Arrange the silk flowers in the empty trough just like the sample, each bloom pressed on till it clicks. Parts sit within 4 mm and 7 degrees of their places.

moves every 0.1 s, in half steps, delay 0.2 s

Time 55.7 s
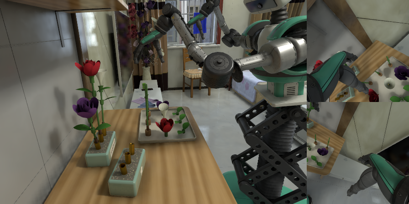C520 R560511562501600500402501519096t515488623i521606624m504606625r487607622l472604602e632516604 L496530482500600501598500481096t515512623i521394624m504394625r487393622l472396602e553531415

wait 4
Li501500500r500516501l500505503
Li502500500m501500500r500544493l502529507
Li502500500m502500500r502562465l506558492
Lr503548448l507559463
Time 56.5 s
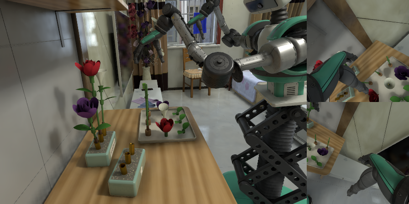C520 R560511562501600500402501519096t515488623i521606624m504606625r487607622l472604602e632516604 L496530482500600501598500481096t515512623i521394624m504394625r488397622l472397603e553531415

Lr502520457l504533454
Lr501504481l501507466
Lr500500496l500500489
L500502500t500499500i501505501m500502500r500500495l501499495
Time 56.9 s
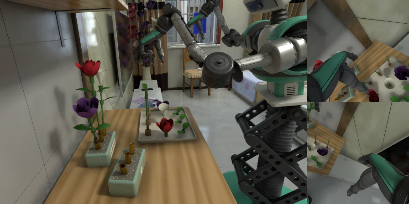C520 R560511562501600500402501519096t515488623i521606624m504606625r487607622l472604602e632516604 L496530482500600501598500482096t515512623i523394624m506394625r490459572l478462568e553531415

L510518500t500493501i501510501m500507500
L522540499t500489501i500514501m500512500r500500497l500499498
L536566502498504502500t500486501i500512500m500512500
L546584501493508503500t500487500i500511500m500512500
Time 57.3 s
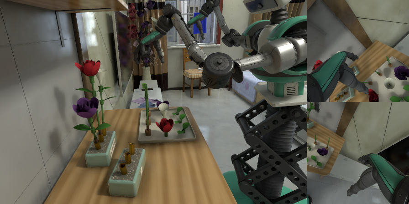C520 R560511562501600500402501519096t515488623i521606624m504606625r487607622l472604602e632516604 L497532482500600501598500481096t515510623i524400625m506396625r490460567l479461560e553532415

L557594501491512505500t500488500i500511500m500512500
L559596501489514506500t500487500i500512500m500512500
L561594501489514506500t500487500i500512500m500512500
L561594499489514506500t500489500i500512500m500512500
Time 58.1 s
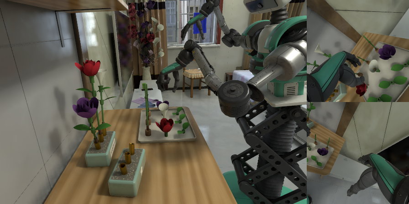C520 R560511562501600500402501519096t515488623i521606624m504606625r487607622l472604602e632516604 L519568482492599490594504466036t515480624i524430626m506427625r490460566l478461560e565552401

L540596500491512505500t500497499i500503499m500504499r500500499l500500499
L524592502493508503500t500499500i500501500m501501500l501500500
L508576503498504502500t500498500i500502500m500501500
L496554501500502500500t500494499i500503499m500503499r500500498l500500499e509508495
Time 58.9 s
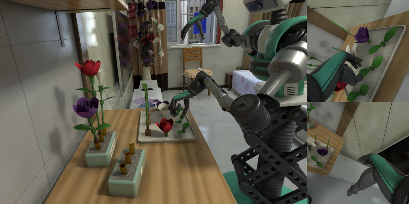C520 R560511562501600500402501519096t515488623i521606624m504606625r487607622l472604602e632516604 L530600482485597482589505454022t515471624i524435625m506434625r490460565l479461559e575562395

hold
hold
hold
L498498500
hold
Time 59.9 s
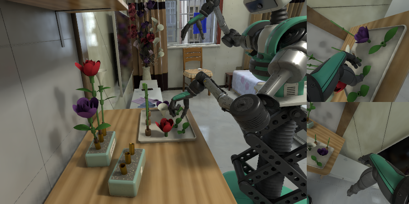C520 R560511562501600500402501519096t515488623i521606624m504606625r487607622l472604602e632516604 L529600482485597482589505454027t515474624i524432625m506432625r490460566l478461560e575561394

L486494472
L485504479
L487512490
L492510497
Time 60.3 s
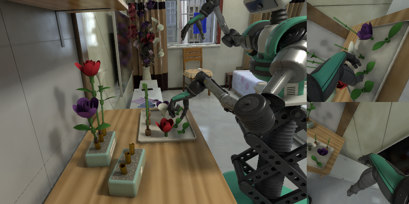C520 R560511562501600500402501519096t515488623i521606624m504606625r487607622l472604602e632516604 L527599475485597482589505455027t515474624i524432625m506432625r490460566l478461560e576559389

hold
L500500498
hold
L500500500
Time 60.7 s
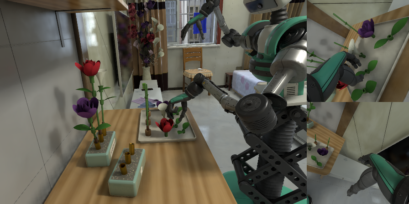C520 R560511562501600500402501519096t515488623i521606624m504606625r487607622l472604602e632516604 L526600475485597482589505454027t515474624i524432625m506432625r490460566l478461560e576559389

L500504502
L502508502
L504510503500502502500
L503510505
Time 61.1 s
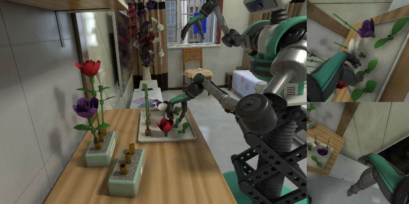C520 R560511562501600500402501519096t515488623i521606624m504606625r487607622l472604602e632516604 L526601475485597482589505454027t515474624i524432625m506432625r490460566l478461560e577560389

L501510504
L501510504
L502510502500502500500
L502508502
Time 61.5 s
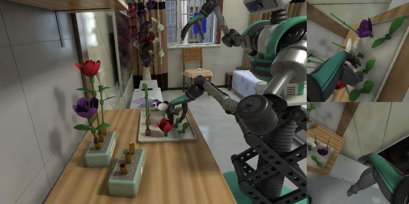C520 R560511562501600500402501519096t515488623i521606624m504606625r487607622l472604602e632516604 L526603475484597482588506454027t515474624i524432625m506432625r490460566l478461560e577561390

L500510500
L502510500
L502510500
L500510500
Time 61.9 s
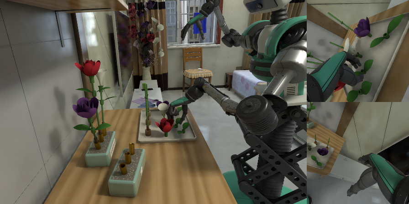C520 R560511562501600500402501519096t515488623i521606624m504606625r487607622l472604602e632516604 L526605476484597482588506453027t515474624i524432625m506432625r490460566l478461560e577561390

L500512500
L500512500
L500510500
L500510500
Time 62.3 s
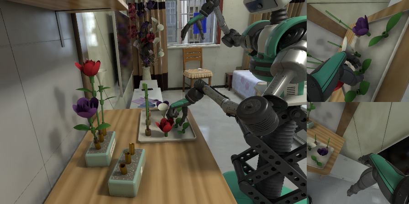C520 R560511562501600500402501519096t515488623i521606624m504606625r487607622l472604602e632516604 L527607476484597482588506453027t515474624i524432625m506432625r490460566l478461560e578562390

L500510500
L500510498
L500500498
hold
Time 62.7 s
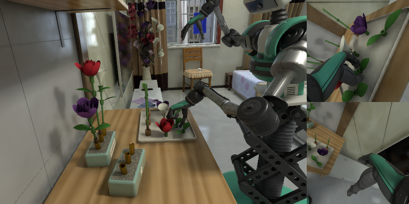C520 R560511562501600500402501519096t515488623i521606624m504606625r487607622l472604602e632516604 L527610476484597483588506453027t515474624i524432625m506432625r490460566l478461560e579562390

hold
hold
Lt500500501
hold
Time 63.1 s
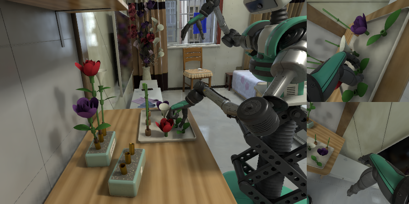C520 R560511562501600500402501519096t515488623i521606624m504606625r487607622l472604602e632516604 L527609476484597482588506453027t515474624i524432625m506432625r490460566l478461560e579562390

hold
L500498500t500501500
hold
hold
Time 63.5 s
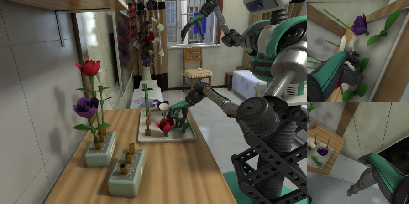C520 R560511562501600500402501519096t515488623i521606624m504606625r487607622l472604602e632516604 L527609476484597482588506453027t515474625i524432625m506432625r490460566l478461560e579562390

L500498500
hold
hold
L498500498t500496500i500503500m500503500
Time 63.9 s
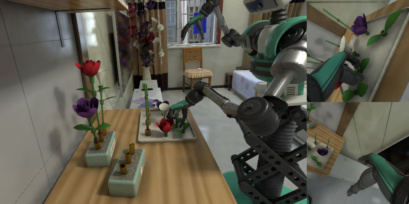C520 R560511562501600500402501519096t515488623i521606624m504606625r487607622l472604602e632516604 L527609476484597482588506453028t515475625i524432625m506432625r490460566l478461560e579562390

L496500497t500494500i500505500m500504500
Lt500494500i500505500m500504500
L500498498t500495500i500505500m500504500
Lt500495500i500505500m500504500
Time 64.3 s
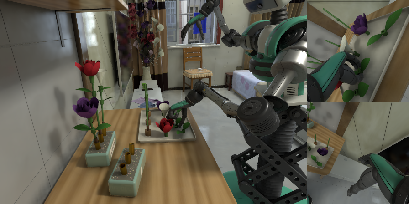C520 R560511562501600500402501519096t515488623i521606624m504606625r487607622l472604602e632516604 L526609476484597482588506453020t515471625i524435625m506435625r490460566l478461560e579562390

Lt500495500i500505500m500504500
Lt500495500i500506500m500504500
Lt500500499i500501499m500505500
Lt500496499i499502499m500501500
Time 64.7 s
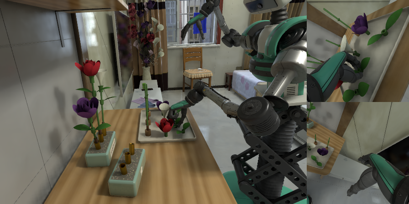C520 R560511562501600500402501519096t515488623i521606624m504606625r487607622l472604602e632516604 L526609475484597482588506453011t515466625i524441626m506440625r490460566l478461560e579562389

Lt501491498i499504499m500501499r500500498l501500499
Lt501486496i499506498m500502498r500500497l501500497
L502500502t501491497i499505498m500502498
Lr500500497l501500497
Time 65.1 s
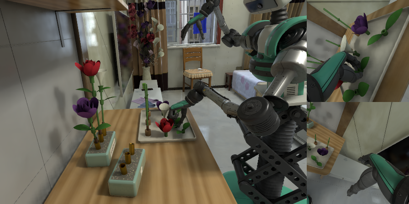C520 R560511562501600500402501519096t515488623i521606624m504606625r487607622l472604602e632516604 L526609475484597482588506453009t515465625i524441626m506440625r490460565l479461559e579562389

Lt501493498i499506498r500500497l500500498
L500500498r500500497l500500498
Lr500500497l500500498
L505488505
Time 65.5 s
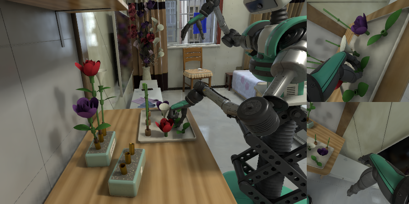C520 R560511562501600500402501519096t515488623i521606624m504606625r487607622l472604602e632516604 L526609476484597482588506453009t515465624i524441625m506441624r490460562l479461556e579562390

L516468515i499505499m500502500r500499498l500499498
L519442519
L514420516
L497406506500498500500r500499499l500499499
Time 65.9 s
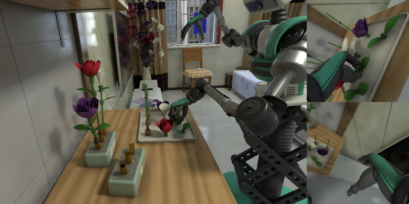C520 R560511562501600500402501519096t515488623i521606624m504606625r487607622l472604602e632516604 L528605477484597483588506453009t515465624i524441626m506440625r490460559l479460553e578562390

L473400492500496500500e469468505
L455400479500496500500e468460499
L450398472500496502500r499499499e470458495
L450400470500496502500t502492498e472460496
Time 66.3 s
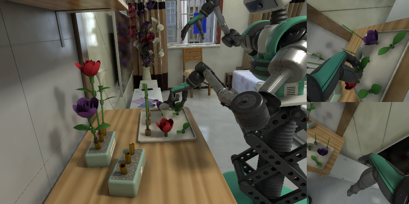C520 R560511562501600500402501519096t515488623i521606624m504606625r487607622l472604602e632516604 L524583477484597482589506455009t515465624i524441626m506440625r490459558l478459552e572556392

L450398470500496502500i499506498m500503499
L444402469500496500500
L439406466502496502500
L435412463502496502500
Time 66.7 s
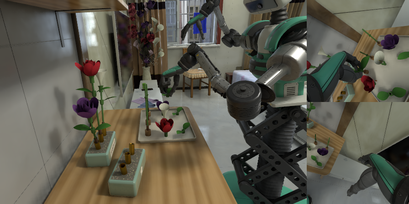C520 R560511562501600500402501519096t515488623i521606624m504606625r487607622l472604602e632516604 L513562470483597482590507457009t515465625i524441626m506441625r490458557l478459552e566548392

L431416463
L435426465500498502500
L440442468500498502500t501490497
L453466476i498507498r500499499l500499499
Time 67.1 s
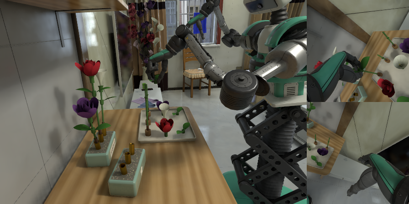C520 R560511562501600500402501519096t515488623i521606624m504606625r487607622l472604602e632516604 L501547464483597482591508459009t515465625i524441626m506441625r490458557l478459552e562541393

L468492483t502489497m499503499
L483506491m499504498
L495506495t502493498i499506498m500502499
hold
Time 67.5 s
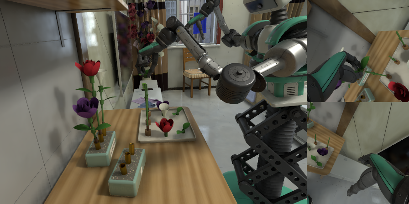C520 R560511562501600500402501519096t515488623i521606624m504606625r487607622l472604602e632516604 L492541459483597482591509460008t515464625i524441626m506441625r490457556l478458551e560537394

Ll501501501
Lr500500501
L500502500
L498506500502500500500
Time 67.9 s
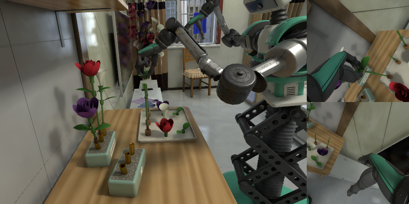C520 R560511562501600500402501519096t515488623i521606624m504606625r487607622l472604602e632516604 L492542459482597482591509460009t515465625i524441626m506441625r490457557l478458552e561537394

L498508500
L498508498502500498500
L498510498502500498500
L498510498502500498500
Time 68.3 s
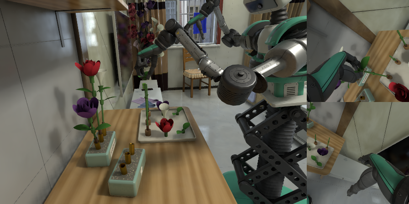C520 R560511562501600500402501519096t515488623i521606624m504606625r487607622l472604602e632516604 L491543459483597483591509460009t515465625i524441626m506441625r490457557l478459552e561538393

L498510500
L500510500502500500500
L500510500
L500510500
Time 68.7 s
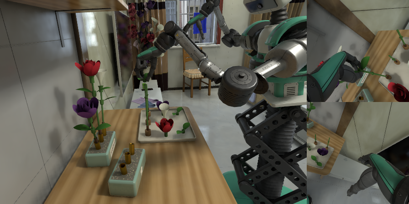C520 R560511562501600500402501519096t515488623i521606624m504606625r487607622l472604602e632516604 L491546459483597484591509460009t515465625i524441626m506441625r490457557l478459552e562539393

L500510500
L500512500
L500510500e503498494
L502510500
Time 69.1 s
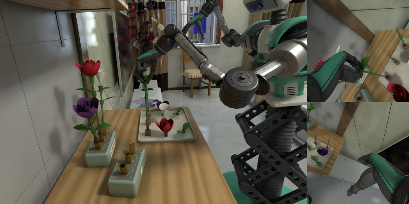C520 R560511562501600500402501519096t515488623i521606624m504606625r487607622l472604602e632516604 L491547459483597485591509460009t515465625i524441626m506441625r490457557l478459552e562540392

L502506500t500492497i499505498
hold
hold
hold
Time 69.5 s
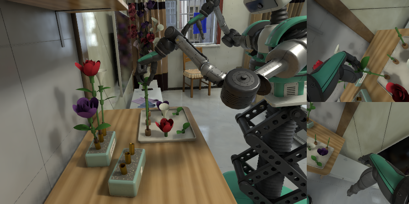C520 R560511562501600500402501519096t515488623i521606624m504606625r487607622l472604602e632516604 L491549459483597485591509460009t515465624i524441626m506441625r490457557l478459552e563540392

L500516500
L500532500
L500544500
L500542500
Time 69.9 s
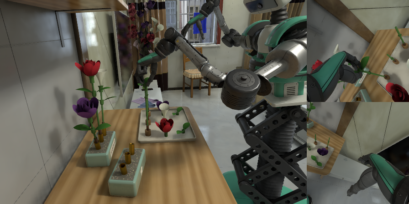C520 R560511562501600500402501519096t515488623i521606624m504606625r487607622l472604602e632516604 L491552459483597485591509460009t515465624i524441625m506441625r490457557l478459552e563541391

L500538500
L500530500t502492498
L500518500
hold
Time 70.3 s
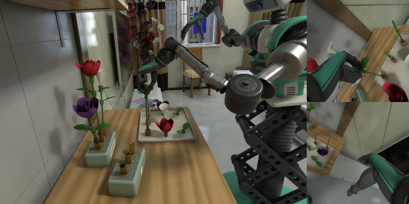C520 R560511562501600500402501519096t515488623i521606624m504606625r487607622l472604602e632516604 L491560459483597485591509460009t515465624i524441625m506441625r490457557l478459552e565544390

L500500500
hold
L500496500t501494499i499504499
L500478500t500498500i500501500m500501500
L502458500t500501500i500499500m500499500
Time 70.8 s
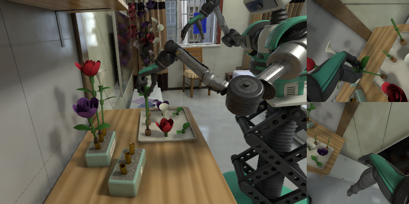C520 R560511562501600500402501519096t515488623i521606624m504606625r487607622l472604602e632516604 L491562459483597485591509460009t515465624i524441626m506441625r490457557l478459552e566545390

L502446498i500499500m500498500
L502446500t500502500i500498500m500498500
L508450501t500502500i500497500m500497500
L518460501t500506500i500494500m500494500r500501501l500500501
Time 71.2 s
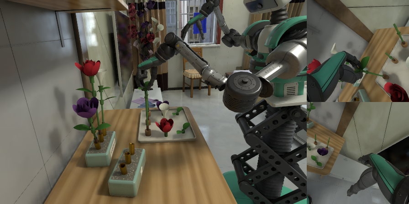C520 R560511562501600500402501519096t515488623i521606624m504606625r487607622l472604602e632516604 L491552459483597485591510460012t515467625i524439626m506439625r490457557l478459552e564542391

L544474503498504502500t500511500i500490500m500489500r500502503
L568490503497510504500t500515500i500486500m500485501r500501503l501503503
L581514499497518506500t500517500i500484500m500483501l501503504e532508450
L582538491497524508500t500518500i499483500m500482500r500500502
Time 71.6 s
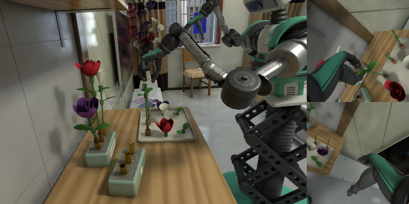C520 R560511562501600500402501519096t515488623i521606624m504606625r487607622l472604602e632516604 L499546459481597484590510457033t515477625i524429626m506428625r490459560l478460554e564541389

L571566485495528507500t500518499i499482499m500482499r500500502l500500502
L553584482494530509500t500519499i500482499m500482499r500500502l500500502
L531598483496530510500t500518499i500484499m500482500r500500502
L513604484496528510500i500489499m500489500r500500502
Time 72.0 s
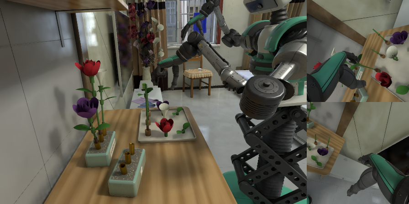C520 R560511562501600500402501519096t515488623i521606624m504606625r487607622l472604602e632516604 L512555457473595485581514443072t515496624i523409626m507408625r490459562l479462557e572543379

L496600487497524508500r500500502l500499501
L489590492497518506500
L490570496l500499501
L496548499r500501501
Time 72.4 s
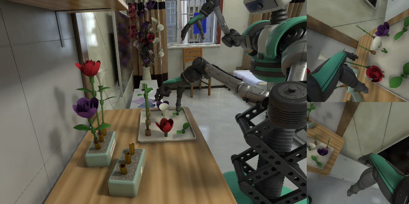C520 R560511562501600500402501519096t515488623i521606624m504606625r487607622l472604602e632516604 L514578455464593489567517427096t515511623i524395624m507395625r490459565l478461559e587545367

L500524500500502500500
hold
hold
hold
